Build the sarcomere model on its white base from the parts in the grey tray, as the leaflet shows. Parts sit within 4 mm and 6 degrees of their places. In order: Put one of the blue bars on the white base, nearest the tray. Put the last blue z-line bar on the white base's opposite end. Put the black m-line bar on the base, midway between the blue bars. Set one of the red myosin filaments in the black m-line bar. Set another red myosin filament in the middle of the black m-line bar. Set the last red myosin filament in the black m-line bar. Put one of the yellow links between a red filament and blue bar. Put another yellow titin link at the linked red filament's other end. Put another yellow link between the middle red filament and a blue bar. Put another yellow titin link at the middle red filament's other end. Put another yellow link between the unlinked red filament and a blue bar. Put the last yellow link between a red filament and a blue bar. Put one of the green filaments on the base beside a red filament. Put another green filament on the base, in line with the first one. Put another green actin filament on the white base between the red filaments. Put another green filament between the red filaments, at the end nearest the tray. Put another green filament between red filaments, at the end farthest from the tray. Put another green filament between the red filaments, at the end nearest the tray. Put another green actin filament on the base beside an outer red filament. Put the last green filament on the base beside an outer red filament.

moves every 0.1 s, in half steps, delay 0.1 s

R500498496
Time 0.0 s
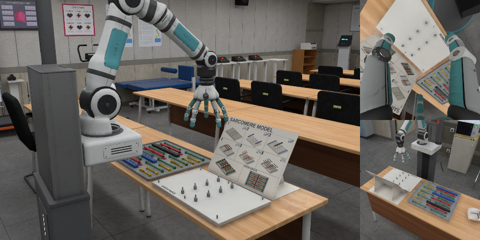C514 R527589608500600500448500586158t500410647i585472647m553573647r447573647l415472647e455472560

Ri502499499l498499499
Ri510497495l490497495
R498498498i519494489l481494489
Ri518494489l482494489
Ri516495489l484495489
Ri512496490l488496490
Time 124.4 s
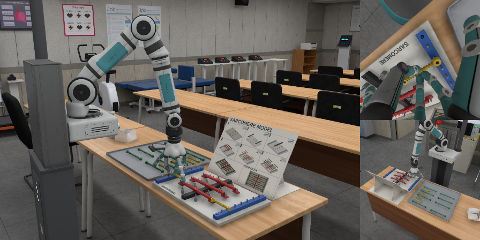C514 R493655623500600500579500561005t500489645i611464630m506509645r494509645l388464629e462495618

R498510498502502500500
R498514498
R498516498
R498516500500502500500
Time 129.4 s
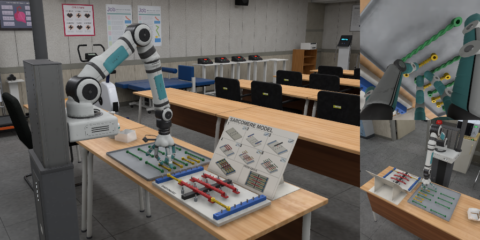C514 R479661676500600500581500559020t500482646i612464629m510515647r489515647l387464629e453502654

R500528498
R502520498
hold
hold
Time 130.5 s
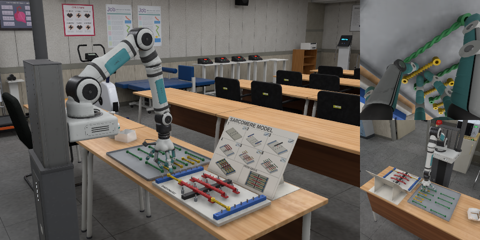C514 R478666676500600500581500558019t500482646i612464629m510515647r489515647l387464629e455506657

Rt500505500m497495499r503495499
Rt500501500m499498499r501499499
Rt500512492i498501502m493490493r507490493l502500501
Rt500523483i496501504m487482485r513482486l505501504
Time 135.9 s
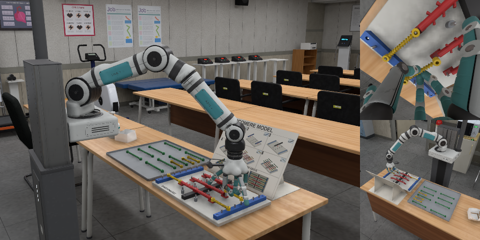C514 R552655570500600500583500555005t500489645i611464630m506509645r494509645l390464630e479523589

hold
R496500500502500498500
R496504500504500496500
R496508500
R496512500
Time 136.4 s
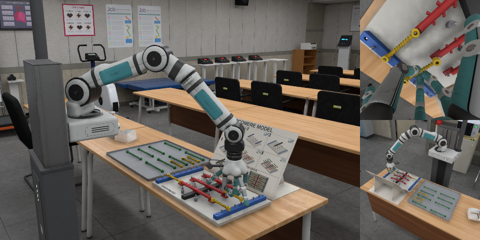C514 R552655570502600502583498555005t500489645i612463629m506509645r494509645l389464630e479523588

R498518500500498498500
R496518498500494498500
R496510498
hold
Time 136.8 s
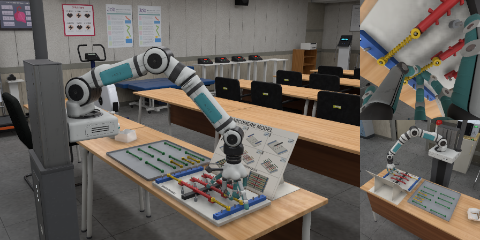C514 R552659570503600502582497557005t500489645i612463629m506509645r494509645l389464630e479525588

hold
hold
Rt500515490m492486490r508487491
Rt500501500m500499500r500499500
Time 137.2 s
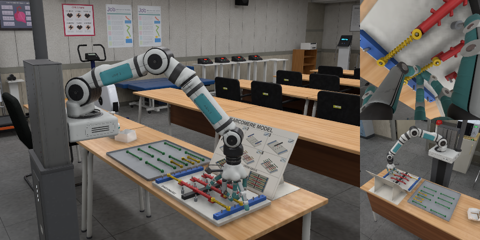C514 R552659570503600502582497557005t500489645i612463629m506509645r494509645l389464630e480525588

Rt500499500m501500500r499500500
Rm501501500r499501500
Rt500500499
Rt500500499m500501499r500501499
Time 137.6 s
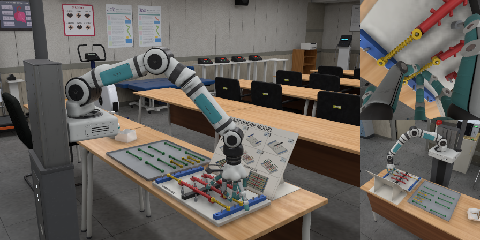C514 R552659570503600502582497557010t500486646i612463629m507511646r493511646l389464630e480525588

Rt500498499m501502499r499502499
Rr498502499
Rr499501500
Rt500499501m502502501r499502501
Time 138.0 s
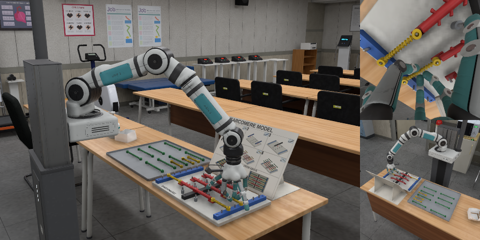C514 R552659570503600502582497557014t500485645i612463629m508512645r491512645l389464630e480525588

Rt500498501m502502501r498502501l499500500
Rt500498501m502502501r498502501l500500501
Rt500498501i500500501l500500501
Rl499500500
Ri501500500
R498490502
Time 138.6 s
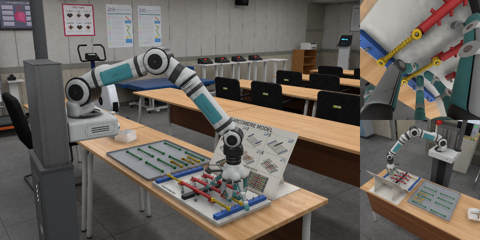C514 R552659570503600502582497557019t500482646i613463629m510514646r490514646l388463630e480525588

R496474502
R489462515
R480458538
R470464563
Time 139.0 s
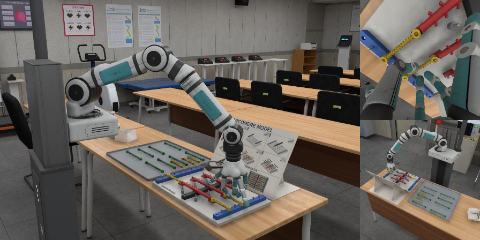C514 R551655571503600502582497557020t500482646i613463629m510514646r489515646l388463630e478521589

R460478584
R453490595500498502500
R451494597
R451496597
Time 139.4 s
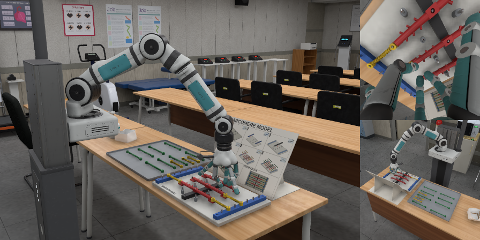C514 R543650587502600502582497558020t500482646i613463629m510514646r489515646l388464630e475511597

R451498597
R453498599500500502500
R453498597
R453498597
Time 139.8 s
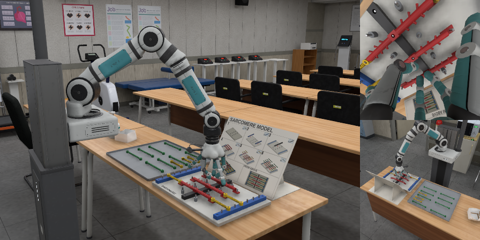C514 R533650608502600501582498558020t500482646i613463629m510514646r489515646l388464630e472505608

R451498597
R453498597
R451498597500498502500
R453498597
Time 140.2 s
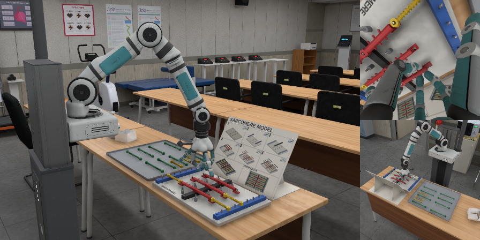C514 R523650629502600501582498558020t500482646i613463629m510514646r489515646l388464630e468501620

R453498597
R453500595
R453498595500500500500
R453498595
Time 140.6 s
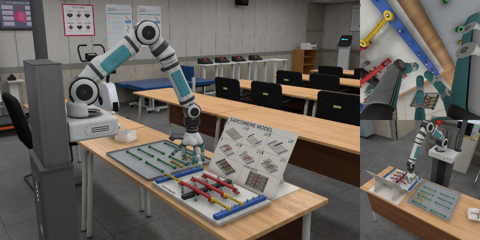C514 R512650650501600501581499558020t500482646i613463629m510514646r489515646l388464630e463499632

R453498597
R455500595
R455506595500498502500
R458516586
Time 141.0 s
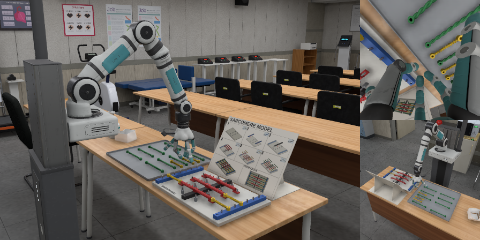C514 R502650671501600500581499558020t500482646i613463629m510514646r489515646l388464630e458499644

R465530572
R475538549
R484542526
R493532511
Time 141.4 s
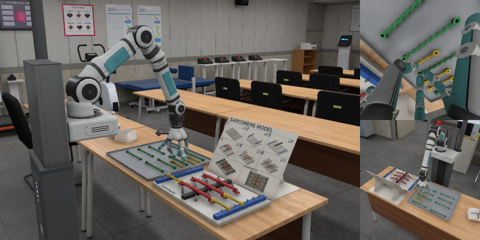C514 R494656686500600499581500559020t500482646i613463629m510514646r489515646l388464630e455505655

R498514502
hold
hold
hold
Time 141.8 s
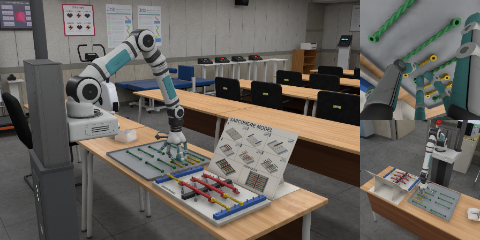C514 R494661688500600500581500559020t500482646i613463629m510514646r489515646l388464630e456508657

hold
R502498496
hold
hold
hold
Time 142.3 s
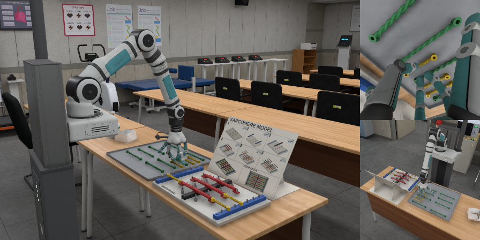C514 R494661688500600500581500559020t500482646i613463629m510514646r489515646l388464630e457508657

R500514496
R499526494
R500528496
R500520498
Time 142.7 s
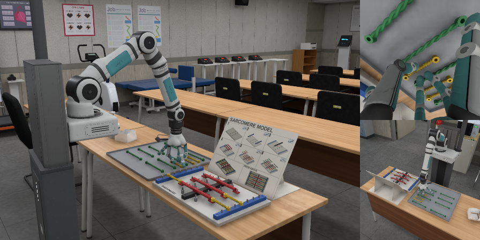C514 R494664687500600500581500559020t500482646i613463629m510514646r489515646l388464630e458510657

hold
hold
R500498498
hold
Rt500501500m500499500
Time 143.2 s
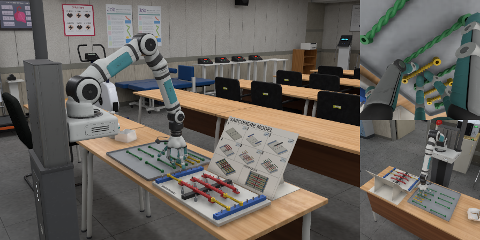C514 R494666687500600500581500559020t500482646i613463629m510514646r489515646l388464630e459512658

Rt500504500m498497500r502497500
hold
Rt500504500m497497500
Rt500504500m497496500r503497500
Rt500504500r502497500
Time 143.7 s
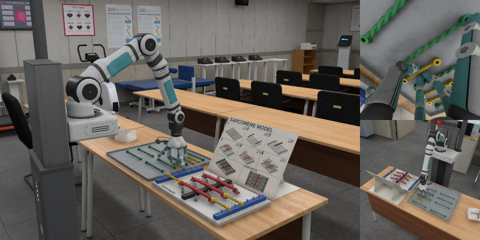C514 R494666687500600500581500559013t500486646i613463629m509512646r491512646l388464630e459512658

Rt500499500m499498500r502496500
Rt500507496i499500501m496495496r503496497
Rt500518488i496501503m490486489r509487490l502501502
Rt500528479i493502506m486480482r514482483l505502505
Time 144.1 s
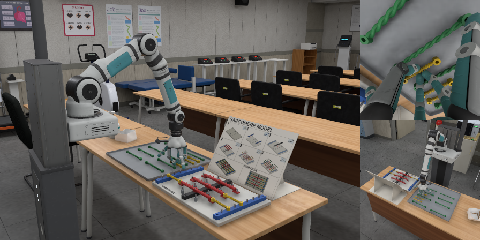C514 R494666687500600500581500559010t500486647i613463629m507510647r492510647l388464630e459512658

Rt500526480l508503507
Rt500527479i494502505m486480483r513481484l508502506
R500496498t500529477i494502505m485478481r514480482l507502505
R500484498t500530476i494502505m485477480r515478481l506502504
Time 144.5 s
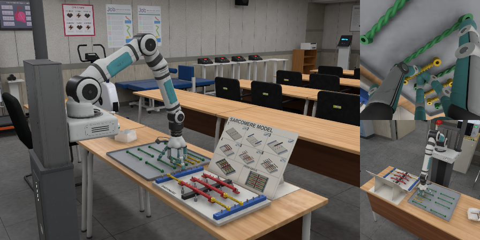C514 R494666687500600500581500559006t500489645i606465635m506509645r494509645l395466636e459512658

R500470496i494502504l506502504
R501450490i495502504l506502504
R502438478i497501502l506502504
R509438451i497501502r514478481
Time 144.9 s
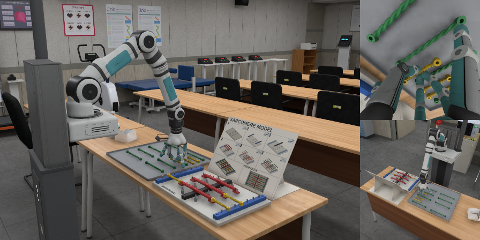C514 R494661687500600500581500559005t500489645i599468640m506509645r494509645l402468641e457508656

R515448422t500529476i500500499
R519468404
R520486396
R520496392
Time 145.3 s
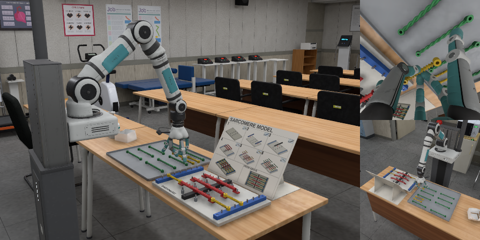C514 R497650672500600500581499559005t500489645i595469643m506509645r494509645l406469643e456498645

R522498391
R522500393500500500500
R518502398
R518508410
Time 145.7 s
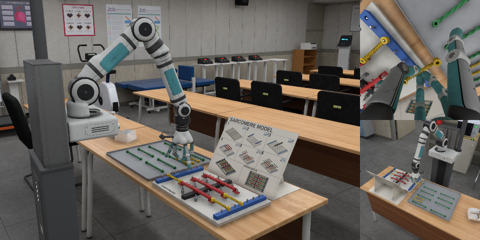C514 R502650650500600501581500559005t500489645i595469643m506509645r494509645l406469643e460496633

R515514426m486476479
R509518449
R505520469
R501514486
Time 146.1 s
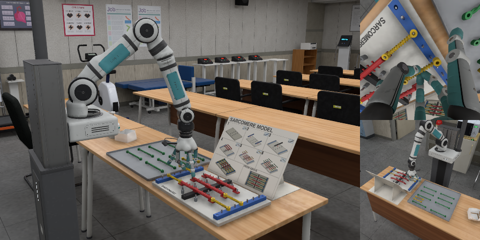C514 R506653634500600501581500559005t500489645i595469643m506509645r494509645l406469643e464498624

hold
hold
hold
hold
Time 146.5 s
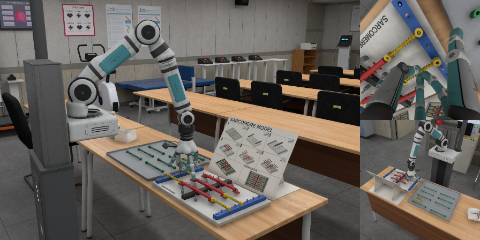C514 R506655632500600500581500559005t500489645i595469643m506509645r494509645l406469643e465499623

Ri507498495r514478480l493498495
Rl492497494
Rl491497493
Ri507498495l490497492
Ri507497495l489497491
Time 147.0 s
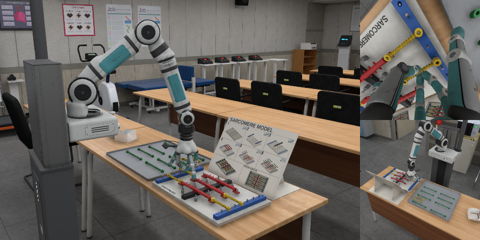C514 R506655632500600500581500559005t500489645i597469642m506509645r494509645l399467639e465499623

Ri507497495
Ri507498495
Ri507498494
hold
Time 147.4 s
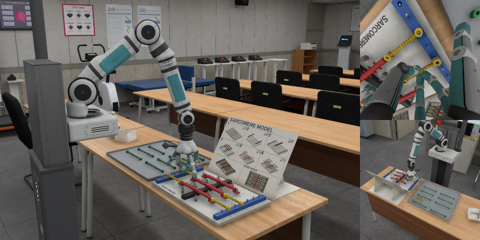C514 R506655632500600500581500559005t500489645i604466637m506509645r494509645l389464630e465499623

hold
R500502500
R500504500500500502500
R498510500
R498514498
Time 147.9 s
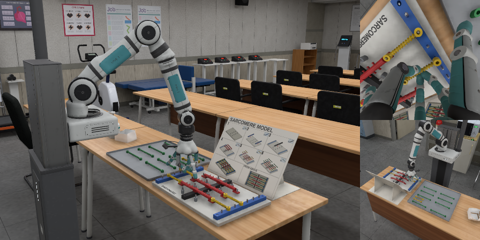C514 R506655633499600500581500559005t500489645i605466636m506509645r494509645l389464630e466500624

R498518498
R498516500
R498510500
hold
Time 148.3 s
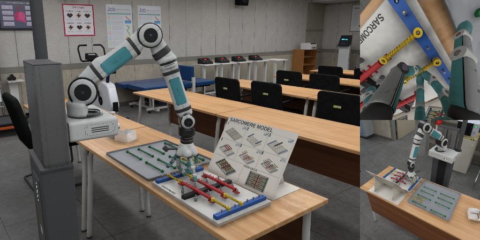C514 R506659633499600500581501559005t500489645i605466636m506509645r494509645l389464630e468502624

hold
hold
hold
Rt500516489i504499497m492487490r508488491
Rt500501500i501500500m500499500r500499500
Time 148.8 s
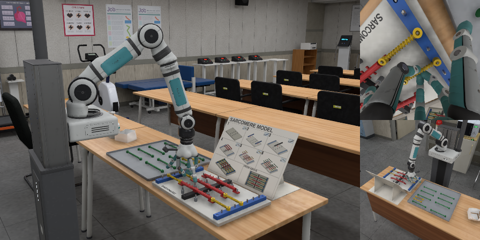C514 R506659633499600500581501559005t500489645i605466636m506509645r494509645l389464630e468503624

Rt500499500m501500500r499500500
Ri499500501m501500500r499500500
Rt500500499i499500501m501500499r499500499
Rt500500499i498500502m500501499r500501499
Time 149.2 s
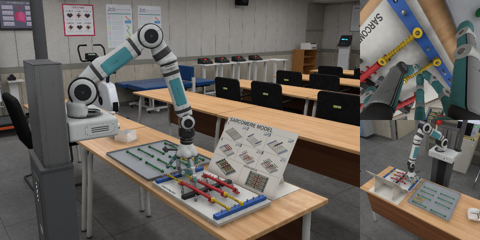C514 R506659633499600500581501559010t500486646i605466636m507510646r493510646l389464630e468503624

Rt500498499i499500500m501502499r499502499
Rm502502500
Ri501500500m501502500
Ri502500499m502502501r499501501
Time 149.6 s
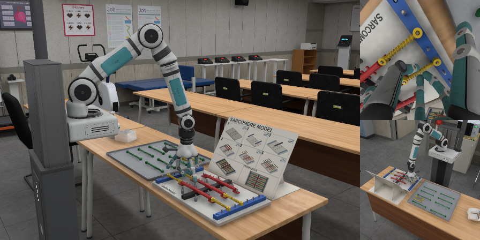C514 R506659633499600500581501559013t500485645i603466637m508512645r492512645l389464630e468503624

Rt500498501i505499497r498502501l499499500
Ri506498495m502502501
Rt500498501i506498495r498502501
Rr499501501
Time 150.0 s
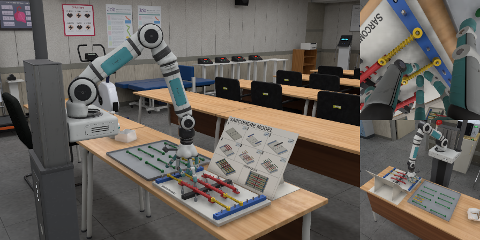C514 R506659633499600500581501559018t500483646i608465633m510514646r490514645l387463629e468503624

Rt500499501i504499496
R500490498i502499498
R500474500l500500499
R500462516
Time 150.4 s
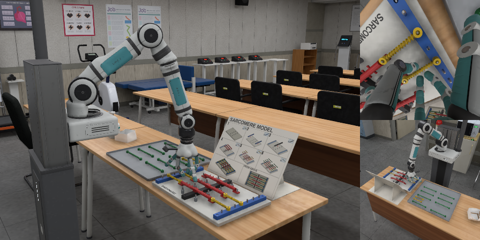C514 R506658633499600500581501559020t500482647i613464629m510515646r489515646l388463630e468502624

R500458546l499500499
R503466576l496499496
R505480598l496499496
R504492608
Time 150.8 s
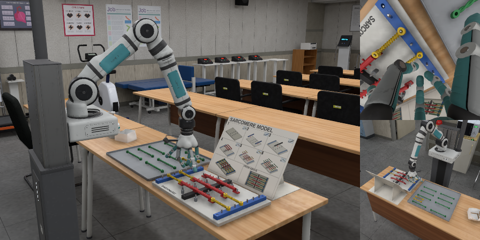C514 R507651644499600500581501559020t500482647i613463629m510515646r489515646l389464631e463498628

R505496612
R507498612502500498500
R507498612l496499496
R506500610
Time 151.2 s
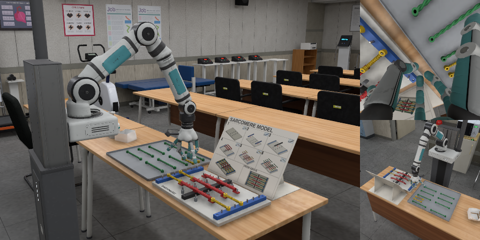C514 R508650669500600500581500559020t500482647i613463629m510515646r489515646l390464632e461501641

R506504610
R506514602
R504528586l497499497
R502538562
